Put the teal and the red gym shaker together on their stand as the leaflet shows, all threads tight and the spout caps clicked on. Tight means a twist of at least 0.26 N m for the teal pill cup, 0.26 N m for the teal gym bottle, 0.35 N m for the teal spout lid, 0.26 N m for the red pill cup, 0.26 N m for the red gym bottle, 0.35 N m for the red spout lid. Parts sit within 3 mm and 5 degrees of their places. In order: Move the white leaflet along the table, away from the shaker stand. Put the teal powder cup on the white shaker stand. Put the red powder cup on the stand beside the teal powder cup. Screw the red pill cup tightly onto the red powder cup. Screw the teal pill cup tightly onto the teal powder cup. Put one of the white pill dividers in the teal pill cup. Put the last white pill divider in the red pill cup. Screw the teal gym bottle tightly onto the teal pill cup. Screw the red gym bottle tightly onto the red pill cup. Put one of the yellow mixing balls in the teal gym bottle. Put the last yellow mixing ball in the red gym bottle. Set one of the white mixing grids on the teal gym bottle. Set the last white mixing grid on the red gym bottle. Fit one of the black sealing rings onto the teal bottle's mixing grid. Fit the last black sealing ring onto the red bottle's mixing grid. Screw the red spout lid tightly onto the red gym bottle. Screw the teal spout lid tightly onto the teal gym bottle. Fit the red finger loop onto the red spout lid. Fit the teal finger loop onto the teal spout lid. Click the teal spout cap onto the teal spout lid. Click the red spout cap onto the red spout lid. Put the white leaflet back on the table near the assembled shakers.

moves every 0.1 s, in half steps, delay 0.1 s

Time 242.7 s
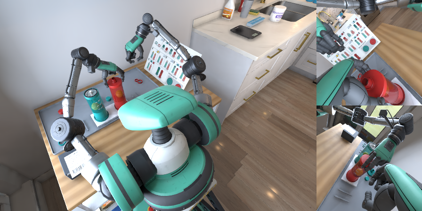C549 R467626443500600500416500446005t517532606i518562608m507543574r490541566l478539559e545626429 L439641420500600501411501453070t525495624i522410625m505411625r490458556l478458551e408636341

L495524504497518501500
hold
hold
hold
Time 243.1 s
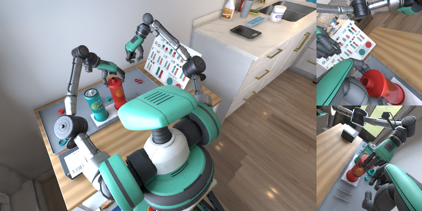C549 R467626443500600500416500446005t517532606i518562608m507543574r490541566l478539559e545626429 L439642420500600500407500464070t527495624i522410625m504411625r490458556l478458551e410635343

hold
hold
L495526504500510500500
L495526504500518500500
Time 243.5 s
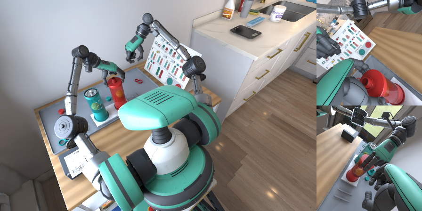C549 R467625443500600500416500446005t517532606i518562608m507543574r490541566l478539559e545626429 L439642420500600500407500465070t527495624i522410625m504411625r490458556l478458551e410635343

L495524504499524502500
L495524504499524502500
L495524504499518502500
hold
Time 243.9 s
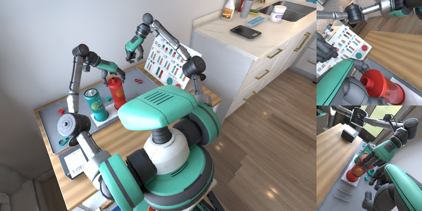C549 R467626443500600500416500446005t517532606i518562608m507543574r490541566l478539559e545626429 L439642420500600501403501477070t527495624i522410625m504411625r490458556l478458551e413635345

hold
L495524504
hold
hold
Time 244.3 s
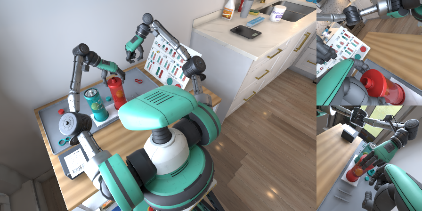C549 R467625443500600500416500446005t517532606i518562608m507543574r490541566l478539559e545626429 L439642420500600501402500479069t527495624i522410625m504411625r490458556l478458551e414634346

L495504504498502499500t495484500i500508501m501508500
L495506504497504501500t501500500i499500500m500501500
L496504502t501501500i500499500m500499500e503490499
L497500501t500501500i500499500m500499500e502484497
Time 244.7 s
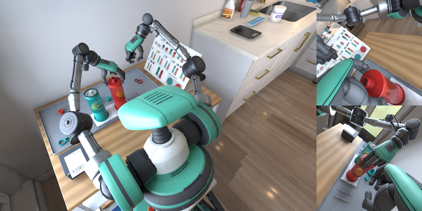C549 R467626443500600500416500446005t517532606i518562608m507543574r490541566l478539559e545626429 L439642420501600500402501480071t527496624i522409625m504410625r490458556l478458551e414634347

L497498501t499501500i500498500m500498500
Lt500502500i500498500m500498500
Lt495509500i500493500m501492500r500501502l500501502
L500500500t492509500i501492500m501492500r500502506l501503503
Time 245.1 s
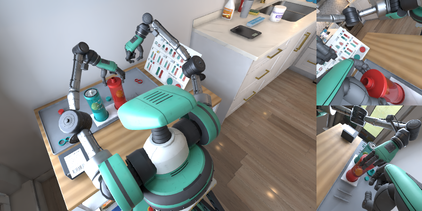C549 R467625443500600500416500446005t517532606i518562608m507543574r490541566l478539559e545626429 L439641420500600500402500481075t527498624i522407625m504408625r490458556l478458551e415632346

Lt491506500m501494500l501502505
Lt493501500i501500500m501498500l500501503
Lm501500500r500500502l500500502
L500498500t497499500r500500502l500500502
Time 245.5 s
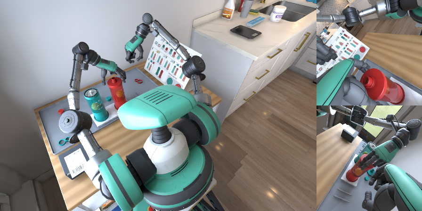C549 R467626444500600500416500446005t517532606i518562608m507543574r490541566l478539559e545626429 L439641420500600500402500481092t519507624i523399625m505400625r490460562l479461556e415632346

L500486500
L501472498r500500502l501500502
L501458498r500500502l501500502
L500450500
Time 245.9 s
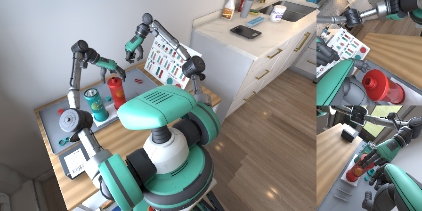C549 R467626444500600500416500446005t517532606i518562608m507543574r490541566l478539559e545626429 L439638420500600500402500481090t515505624i524401625m506400625r490460564l478461558e417630347

L502458501
L501472498
hold
L500496500
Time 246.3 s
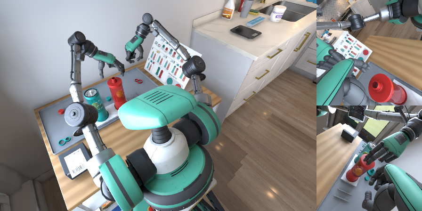C549 R467626444500600500416500446005t517532606i518562608m507543574r490541566l478539559e545626429 L439630420500600500402500481090t515505624i524401625m506400625r490460566l479461559e424623349

hold
hold
hold
Le499490494
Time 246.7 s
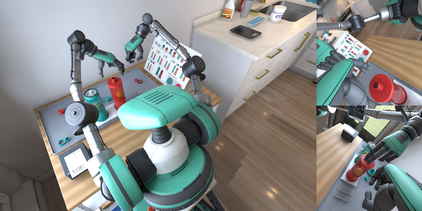C549 R467626444500600500416500446005t517532606i518562608m507543574r490541566l478539559e545626429 L439629420500600500402500481090t515505624i524401625m506400625r490460566l479461559e424622349

hold
Le498486492
hold
Le499484490
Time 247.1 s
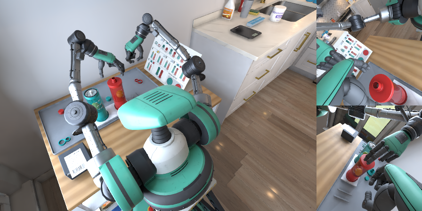C549 R467626444500600500416500446005t517532606i518562608m507543574r490541566l478539559e544626429 L439629421500600500402500481090t515505624i524401625m506400625r490460566l479461559e424620348

hold
Le502490494
hold
hold
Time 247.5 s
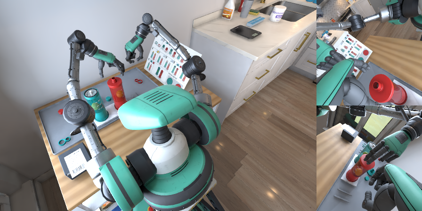C549 R467626444500600500416500446005t517532606i518562608m507543574r490541566l478539559e545626429 L439629420500600500402500481090t515505624i524401625m506400625r490460566l479461560e424618346

hold
hold
L492496497t500502500i500498500m500498500
L480494494503498499500
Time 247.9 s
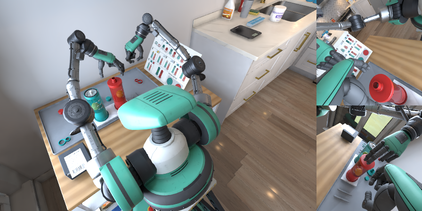C549 R467626444500600500416500446005t517532606i518562608m507543574r490541566l478539559e544626429 L439629420500600500402500481090t515505624i524401625m506400625r490460566l479461559e424617346

L462490489504494501500
L442488483508488503500
L424488476512482503500
L417494474515478503500e435498438
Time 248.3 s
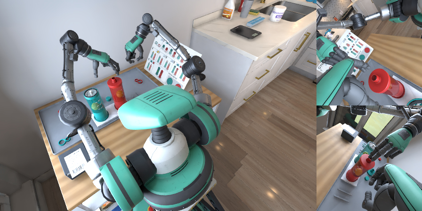C549 R467626444500600499416500446005t517532606i518562608m507543574r490541566l478539559e544626430 L430627419499600503403500476094t515507624i524399625m506399625r490460566l479461560e420617343

L414502477514478504500
L422510484513478506500
L436522496511480505500
L450534507509480504500
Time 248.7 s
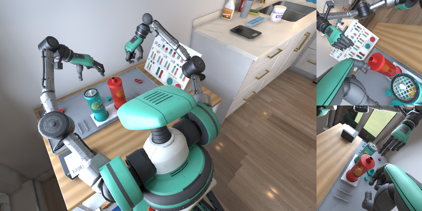C549 R467626443500600500416500446005t517532606i518562608m507543574r490541566l478539559e544627430 L412627415494599513408500460094t515507624i524399625m506399625r490460566l479461560e408618331

L461552522507480504500
L468566534505482503500
L472578542500490500500e497528515
R500500500 L477584542497496498500
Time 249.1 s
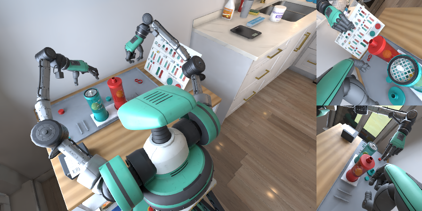C549 R467626443500600500416500446005t517532606i518562608m507543574r490541566l478539559e544627430 L403636418490598517414500449094t515507624i524399625m506399625r490460566l479461560e402624327

L483586537492498494500
L486590529488500492500
L491592518487500491500
L494592508487500491500
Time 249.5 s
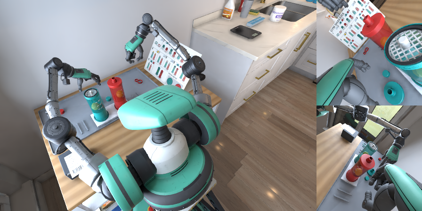C549 R467626444500600500416500446005t517532606i518562608m507543574r490541566l478539559e544626430 L399655426492599512416500446094t515507624i524399625m506399625r490460566l479461560e405631336

L497578505488500492500
L499562502490500493500
L502542501492500497500e513512513
L500528500
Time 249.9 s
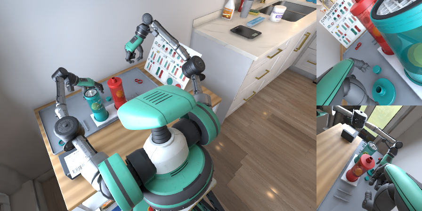C549 R467626444500600500416500446005t517532606i518562608m507543574r490541566l478539559e544626430 L398673428499600503416501446094t515507624i524399625m506399625r490460566l479461560e408640342

L500510500500500500500
hold
hold
L498498499
